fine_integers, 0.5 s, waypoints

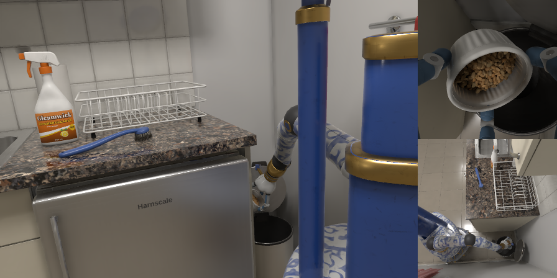R 555 471 497, 19 52 -83, 38 -82 -43, 84, tips 0 -50 147, 45 26 147, -42 24 146. Camera -665 72 1133, 87 43 -26, 42 -90 -8
55511,47068,49690,-25657,-4431,-3949,8418,0,-4991,14653,4533,2643,14667,-4159,2374,14629

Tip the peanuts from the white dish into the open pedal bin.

58311,47483,48507,-22260,1875,-2659,6922,0,-3462,14421,2580,1655,14368,-2024,1145,14162
